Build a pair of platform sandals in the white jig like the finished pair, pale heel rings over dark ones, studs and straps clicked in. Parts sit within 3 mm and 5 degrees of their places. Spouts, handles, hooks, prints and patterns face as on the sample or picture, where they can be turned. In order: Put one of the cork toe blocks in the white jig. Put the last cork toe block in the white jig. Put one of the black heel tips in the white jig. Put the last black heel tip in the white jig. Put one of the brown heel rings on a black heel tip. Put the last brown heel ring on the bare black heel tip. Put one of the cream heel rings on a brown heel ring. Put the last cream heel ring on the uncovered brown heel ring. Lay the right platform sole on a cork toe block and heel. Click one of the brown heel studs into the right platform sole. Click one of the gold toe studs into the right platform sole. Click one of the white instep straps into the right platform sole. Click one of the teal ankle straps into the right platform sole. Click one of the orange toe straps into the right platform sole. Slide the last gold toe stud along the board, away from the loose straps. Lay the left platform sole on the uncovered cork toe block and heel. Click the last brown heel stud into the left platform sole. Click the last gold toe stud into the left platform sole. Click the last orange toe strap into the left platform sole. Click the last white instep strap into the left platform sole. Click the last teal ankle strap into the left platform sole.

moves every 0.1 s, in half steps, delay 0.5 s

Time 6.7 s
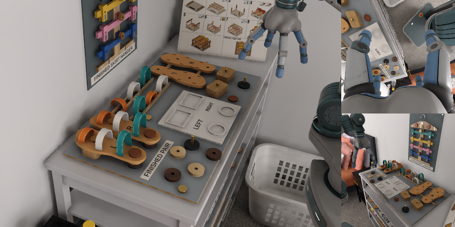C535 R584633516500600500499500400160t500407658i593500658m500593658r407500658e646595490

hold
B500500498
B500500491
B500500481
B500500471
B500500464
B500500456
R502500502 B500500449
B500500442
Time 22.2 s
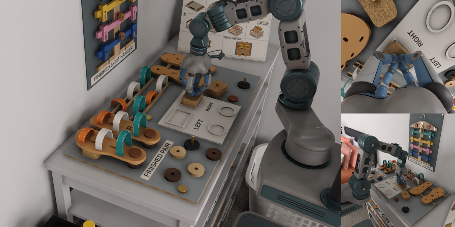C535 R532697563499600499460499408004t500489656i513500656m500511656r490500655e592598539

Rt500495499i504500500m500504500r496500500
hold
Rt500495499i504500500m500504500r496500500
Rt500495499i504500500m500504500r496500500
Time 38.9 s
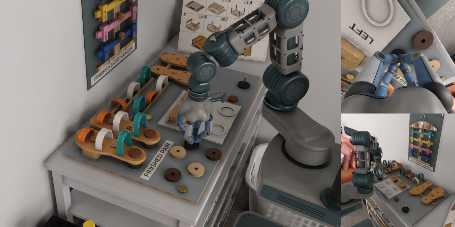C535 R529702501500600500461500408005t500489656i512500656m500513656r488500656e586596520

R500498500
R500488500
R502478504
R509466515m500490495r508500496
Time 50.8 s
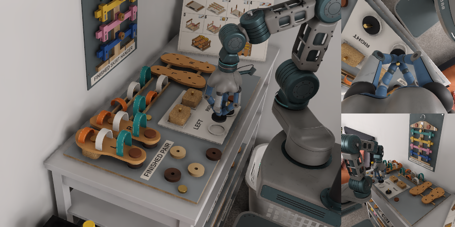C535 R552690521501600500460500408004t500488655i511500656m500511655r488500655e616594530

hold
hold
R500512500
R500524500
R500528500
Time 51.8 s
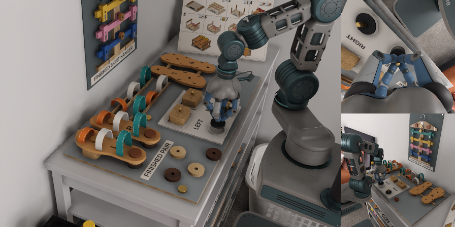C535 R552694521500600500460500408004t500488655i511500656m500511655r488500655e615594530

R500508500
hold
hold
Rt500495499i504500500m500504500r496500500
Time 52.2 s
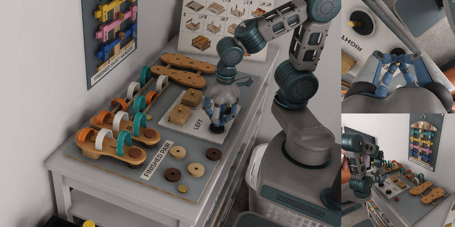C535 R552699521500600500460500408004t500488655i511500656m500511655r488500655e611594529

R500500500
Rt500495499i504500500m500504500r496500500
Rt500494500i504500500m500504500r496500500
Rt500492502i504500500m500504500r496500500
Rt500493503i504500500m500504500r496500500
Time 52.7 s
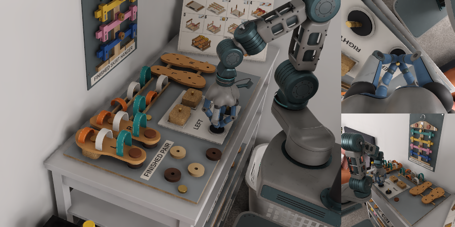C535 R552700521500600500460500408004t500488655i511500656m500511655r488500655e611594529

Ri505500501m500505501r494500502
Ri506500502m500506502r493500502
Rt500499501i507500502m500507502r494500502
hold
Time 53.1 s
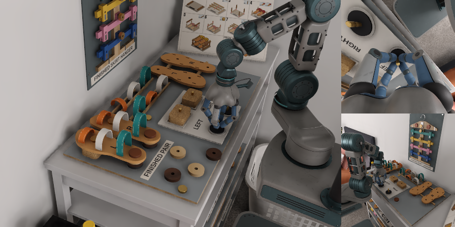C535 R552700521500600500460500408015t500481654i516500655m500515655r484500655e611594529

hold
R500482500t500488500i512500500m500513500r488500500
R498460498t500486500i515500500m500515500r485500500
R491436485
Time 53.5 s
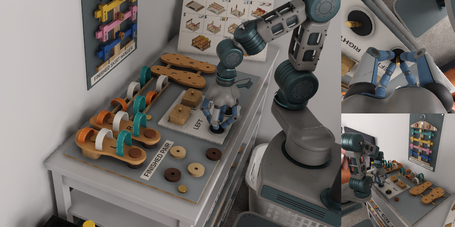C535 R552700521500600500460500408027t500475657i521500656m500521656r478500656e611594529

R478426467t500495500
R456446439
R439474414
R430498402
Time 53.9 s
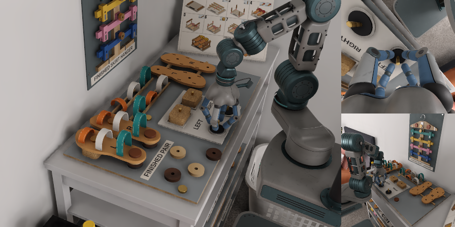C535 R552697521500600500460500408045t500467658i531500658m500531657r469500658e613594529

R430510400
R432518402
R432520402
R432522402e415516445
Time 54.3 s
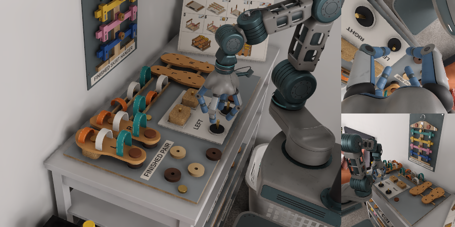C535 R545685511500600500460500408061t500460658i541500658m500540657r460500657e608594528

R434522404e416526441
R439526412
R445532421
R463536446
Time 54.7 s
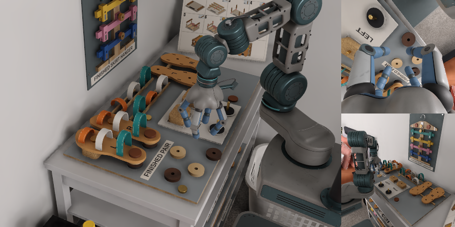C535 R532687493501600500460500408061t500460658i541500658m500540657r460500657e592594521

R480534475
R494520492
hold
hold
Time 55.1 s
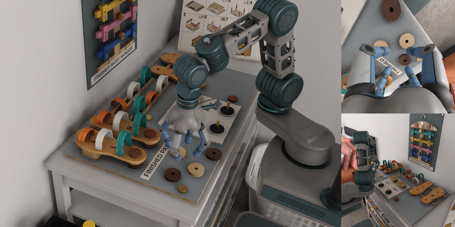C535 R518692473501600500460501408062t500460658i541500658m500540657r460500657e574599509

R500500502
hold
hold
hold
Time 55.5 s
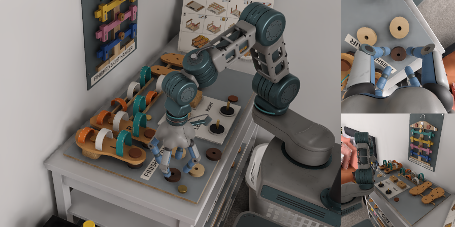C535 R513698465500600500460500408062t500460658i541500658m500540657r460500657e566602502

R500510500
R500522500
R502530500
R502530500
R500524500
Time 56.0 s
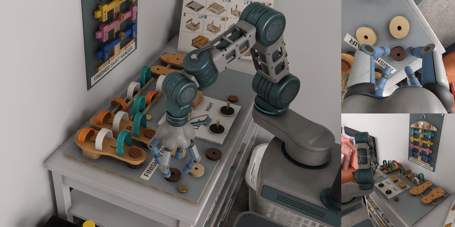C535 R513698465500600500460500408062t500460658i541500658m500540657r460500657e567602502

R500518500
hold
hold
hold
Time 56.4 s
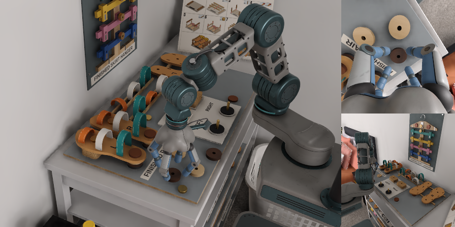C535 R513702465500600500460500408062t500460658i541500658m500540657r460500657e565603501

Ri496500501r504500501
hold
hold
Ri496500501r504500501
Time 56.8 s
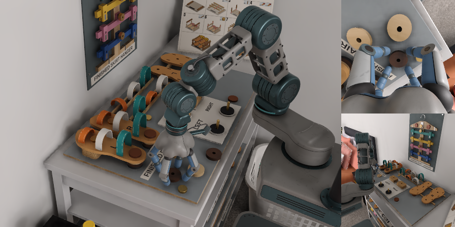C535 R513706465500600500460500408062t500460658i541500658m500540657r460500657e564604500

Ri496500501r504500501
Ri496500501r504500501
Ri496500501r504500501
Ri496500501r504500501
hold
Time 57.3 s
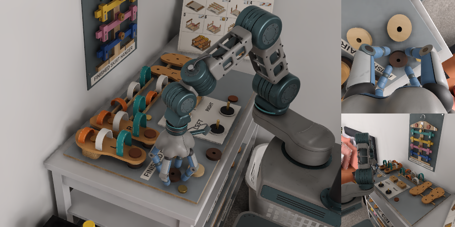C535 R513706465500600500460500408062t500460658i537500658m500540657r463500658e564604500

Ri496500501r504500501
hold
hold
R500494502i495500500r504500500
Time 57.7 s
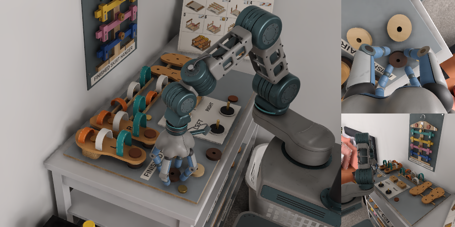C535 R513706465500600500460500408062t500460658i534500660m500540657r467500660e564604500

R500482504r505500500
R509466513
R518456527
R535458550
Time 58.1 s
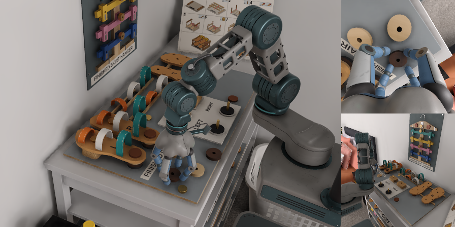C535 R513706465500600500460500408062t500460658i533500662m500540657r468500662e564604501

R548466571
R557472585
R559476587
R561478586
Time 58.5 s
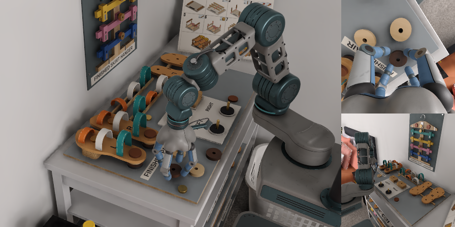C535 R514701467500600500460500408062t500460658i533500663m500540657r468500663e566602502

R561480588
R561480588
R559480587
R559480587
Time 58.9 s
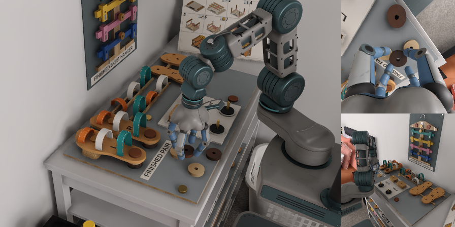C535 R525694482499600500460499408062t500460658i533500663m500540657r468500663e579597513

R557482585
R550494573502500500500
R539506556
R522516535
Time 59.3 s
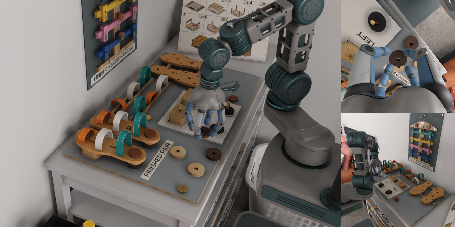C535 R538689501499600499460499408062t500460658i533500663m500540657r468500663e597594524

R509520515
R502514504
hold
R500500500
